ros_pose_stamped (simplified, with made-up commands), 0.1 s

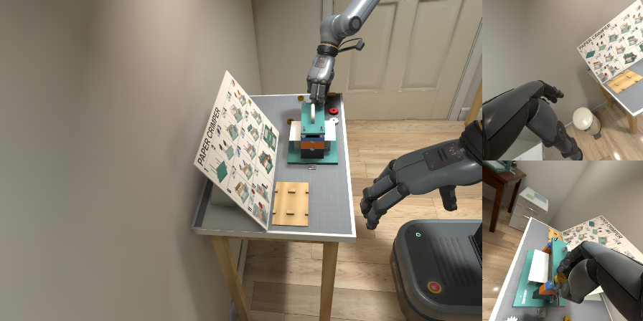R 566 -171 943, 5 10 -99, 45 88 11, 17, tips 16 30 123, 25 63 125, 6 63 124, -13 42 57. L 479 427 1159, 0 0 -100, -100 -1 0, 96, tips 17 13 122, 29 -106 123, 6 -107 125, -18 -107 121. Base. Camera 643 778 1609, 17 -70 -69, -99 -10 -14
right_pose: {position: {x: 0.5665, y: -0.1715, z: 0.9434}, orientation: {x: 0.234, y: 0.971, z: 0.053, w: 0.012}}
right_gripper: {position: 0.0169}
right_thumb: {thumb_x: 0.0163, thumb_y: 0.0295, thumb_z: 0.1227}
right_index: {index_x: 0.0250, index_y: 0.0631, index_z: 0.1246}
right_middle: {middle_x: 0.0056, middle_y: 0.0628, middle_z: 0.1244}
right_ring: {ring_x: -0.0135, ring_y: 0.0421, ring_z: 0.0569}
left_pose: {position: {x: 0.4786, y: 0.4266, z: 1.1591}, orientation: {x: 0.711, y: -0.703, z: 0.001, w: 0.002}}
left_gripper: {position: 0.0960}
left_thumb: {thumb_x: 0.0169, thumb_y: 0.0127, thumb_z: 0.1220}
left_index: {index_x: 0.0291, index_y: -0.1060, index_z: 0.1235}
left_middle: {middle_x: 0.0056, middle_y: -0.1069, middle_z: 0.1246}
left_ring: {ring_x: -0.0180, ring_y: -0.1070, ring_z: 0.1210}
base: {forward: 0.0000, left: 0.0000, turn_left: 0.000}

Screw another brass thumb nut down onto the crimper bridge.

right_pose: {position: {x: 0.5667, y: -0.1715, z: 0.9423}, orientation: {x: 0.276, y: 0.960, z: 0.053, w: 0.014}}
right_gripper: {position: 0.0019}
right_thumb: {thumb_x: 0.0183, thumb_y: 0.0365, thumb_z: 0.1217}
right_index: {index_x: 0.0250, index_y: 0.0569, index_z: 0.1228}
right_middle: {middle_x: 0.0056, middle_y: 0.0576, middle_z: 0.1220}
right_ring: {ring_x: -0.0135, ring_y: 0.0431, ring_z: 0.0559}
base: {forward: -0.0001, left: 0.0000, turn_left: 0.000}
